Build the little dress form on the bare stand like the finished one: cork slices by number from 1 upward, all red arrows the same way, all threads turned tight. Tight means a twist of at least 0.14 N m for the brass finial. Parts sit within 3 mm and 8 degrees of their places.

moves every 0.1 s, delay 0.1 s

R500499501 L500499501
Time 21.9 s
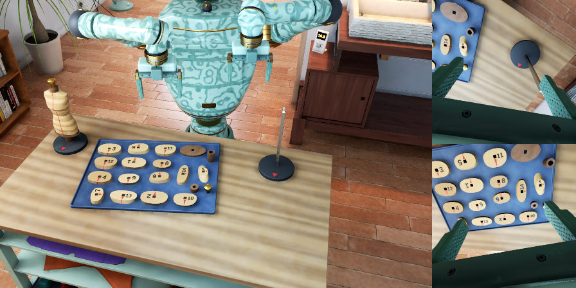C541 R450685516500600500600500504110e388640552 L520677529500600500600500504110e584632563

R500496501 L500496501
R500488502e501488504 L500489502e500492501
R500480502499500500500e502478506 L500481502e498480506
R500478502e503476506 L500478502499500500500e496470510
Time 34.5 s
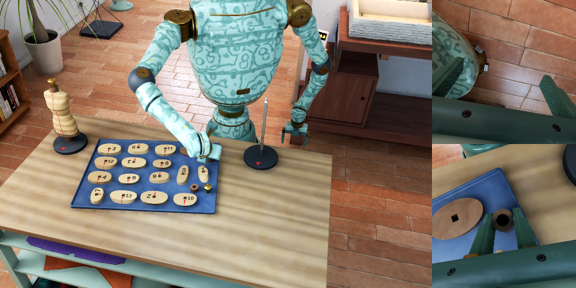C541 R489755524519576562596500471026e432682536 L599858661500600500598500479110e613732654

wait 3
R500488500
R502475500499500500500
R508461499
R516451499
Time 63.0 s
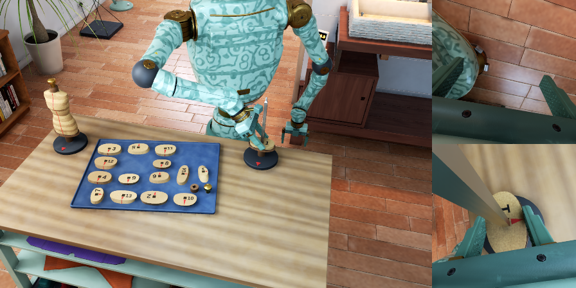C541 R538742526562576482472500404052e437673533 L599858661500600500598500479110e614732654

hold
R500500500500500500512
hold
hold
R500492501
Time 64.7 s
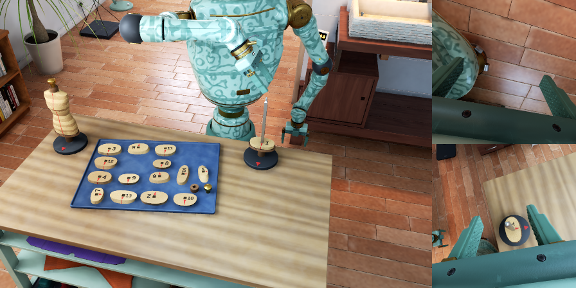C541 R534678524558577474460500408064e429636542 L599858661500600500598500479110e614733654

R466494480500530499500e486486514
R464499479500531500500
R463501479500532501500
R463500479500532500500
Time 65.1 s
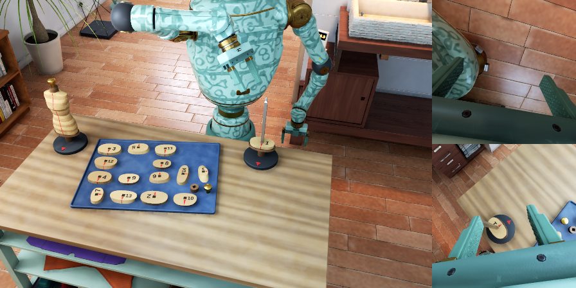C541 R520676516544577453427500432064e424632546 L598858661500600500598500479110e614732654

R464500479500532500500
R463501479500532501500
R463501479499532501500
R463500480499532501500e506488505
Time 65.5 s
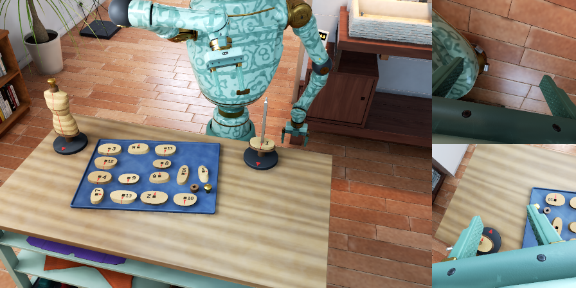C541 R504676507517577439404501474064e422628549 L599858661500600500598500479110e614732654

R463500481500532501500e508488504
R463500481500532501500e509491501
R463501480500532501500e510493499
R463501480499532500500e510495498
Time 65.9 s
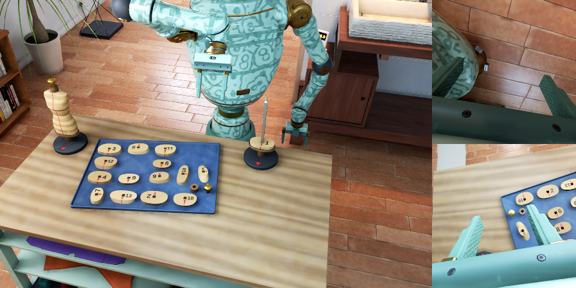C541 R487676498486577438402500521064e425624551 L599858661500600500598500479110e614732654

R463500481499532501500e511495498
R463500481500532501500e513496496
R463500481500532501500
R463501481500531501500
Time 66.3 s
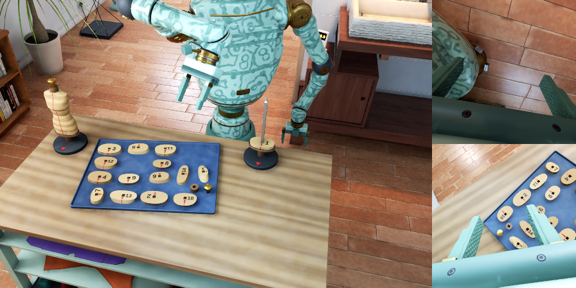C541 R469676489456577454428500569064e431622549 L599858661500600500598500479110e614732654

R464502481500531501500
R464505481499531501500
R464509482499532501500
R464520482500531501500e514524481
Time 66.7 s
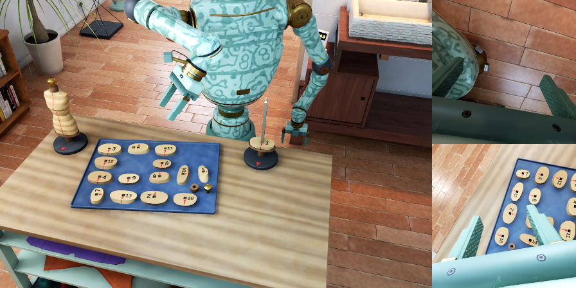C541 R455677482441577476462500593064e435624546 L599858661500600500598500479110e614732654

R465533482500530501500e513534478
R471546485500525501500
R481555490499517501500
R489561495499509501500
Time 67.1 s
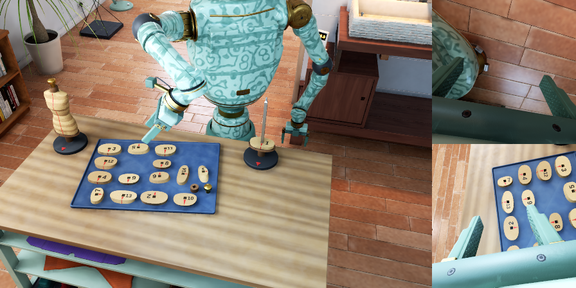C541 R441697475436577504505499600064e442641536 L599858661500600500598500479110e614733654

R495564498
R499565499
R500565499
R500562500
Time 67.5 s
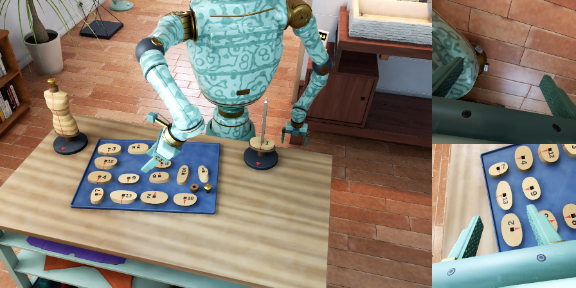C541 R440722475435576506508499600064e442654532 L599858661500600500598500479110e614732654

R500557500
R500546500
R501533500
R500519500
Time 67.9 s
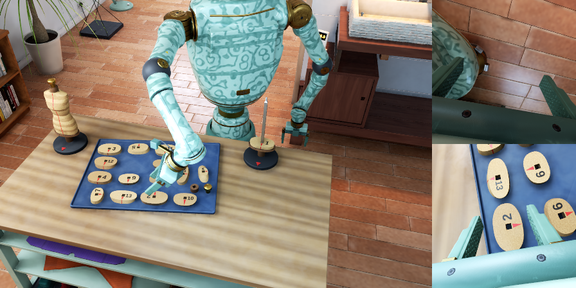C541 R440744475435576506508500600064e446670531 L599858661500600500598500479110e614733654

hold
hold
hold
hold
hold
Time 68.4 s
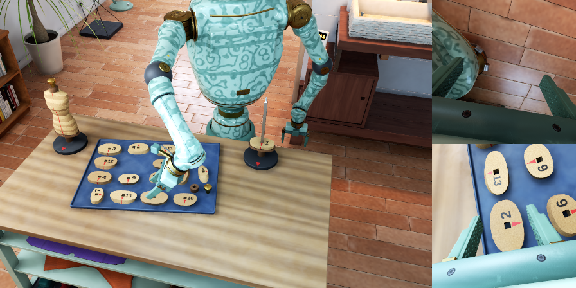C541 R440748475436576505508500600064e447674531 L599858661500600500598500479110e614733654

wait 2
R500506500
R500513500
R500516500
R500515500500501499500
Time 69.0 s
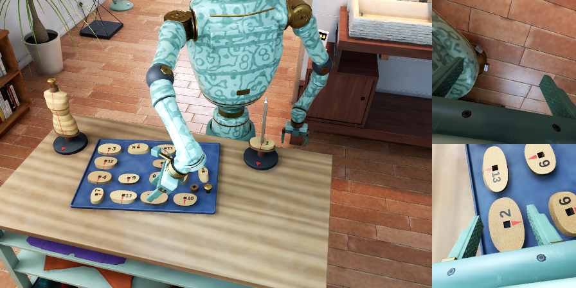C541 R440751474435576505508500600064e448676531 L599858661500600500598500479110e614733654

R501514500
R500512500
R500507500
hold
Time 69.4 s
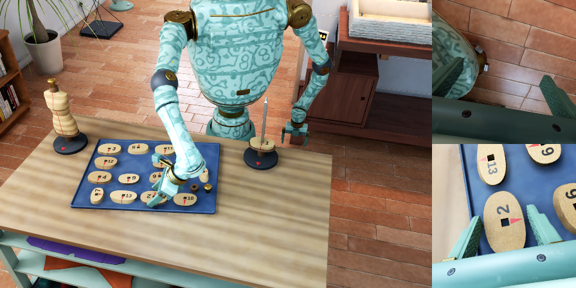C541 R440757475436577506509499600064e451681531 L599858661500600500598500479110e614733654

hold
R500499500500500500484
hold
hold
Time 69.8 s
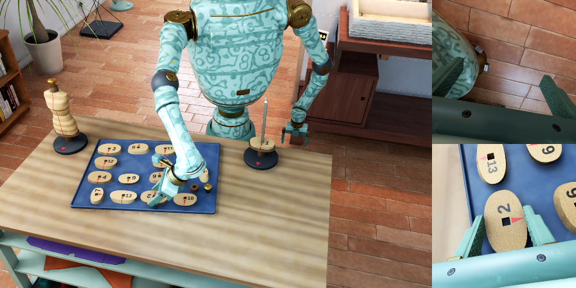C541 R440757474436577506509500600054e452682531 L599858661500600500598500479110e614733654

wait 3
R499488500
R500474500500499500500
R505459503500494500500
R511451506500488501500
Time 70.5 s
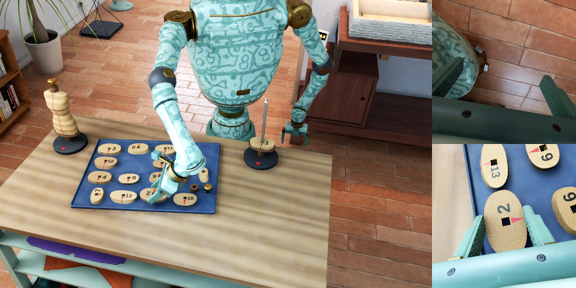C541 R440752474436577505508500600054e449677531 L599858661500600500598500479110e614733654

R518455510500480501500
R525464514501473500500
R528470515501470500500
R529473515500469500500
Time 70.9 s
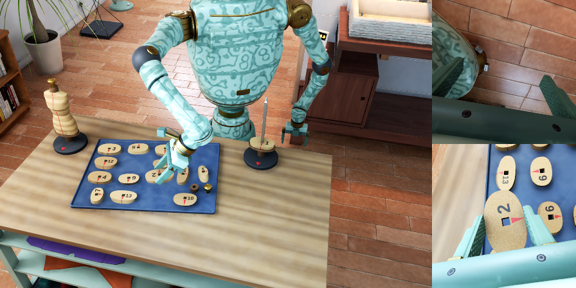C541 R450732479438577482472500596054e435655534 L599858661500600500598500479110e614733654

R529475515500469500500
R529475515500469500500
R529475515500469500500
R530475515501469500500
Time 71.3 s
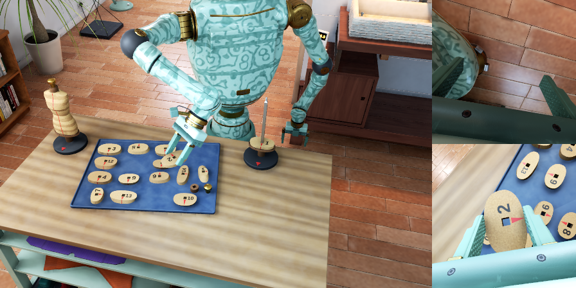C541 R461722484451577458436500577054e430648537 L599858661500600500598500479110e614733654

R530476515501469500500
R530476515500469500500
R530475515500469500500
R530475516500469500500
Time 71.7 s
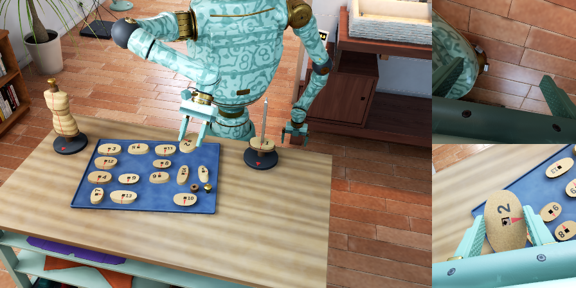C541 R474711491476577441408500538054e423642542 L599858661500600500598500479110e614733654

R530475516500469500500
R530475516500469500500e485494512
R530475516500468500500e486495512
R531475516501468499500e488498510
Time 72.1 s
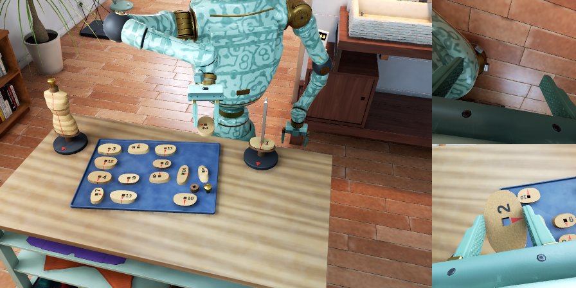C541 R488700498505577436400499491054e416639548 L599858661500600500598500479110e614732654

R530475516501469499500e490499508
R530476516500469499500e494499506
R533478518500469499500
R537482521501469500500
